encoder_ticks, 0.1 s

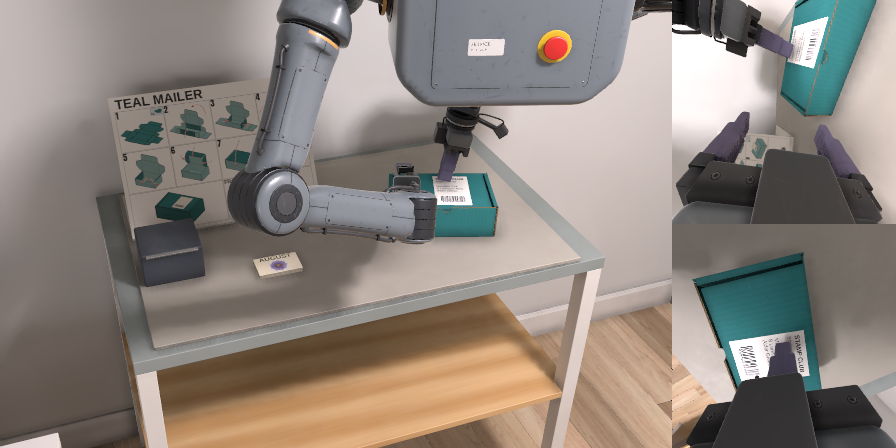R joints 68 16 -110 89 -53 -17 71, 394 -11 108, 1 17 -98, 100 -4 0, 0. L joints -38 21 -53 111 53 4 -87, 240 100 155, 92 -5 -38, -38 2 -93, 94. Torso joints 686. Base. Camera -1185 290 1016, 84 -3 -55, -4 -100 0
2827,2234,794,3062,1445,1851,2855,0,1616,2291,1443,3309,2654,2088,1059,94,686,0,0,2048

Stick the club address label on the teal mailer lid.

2808,2245,788,3098,1452,1815,2868,0,1591,2333,1456,3366,2654,2051,1058,94,686,0,0,2048
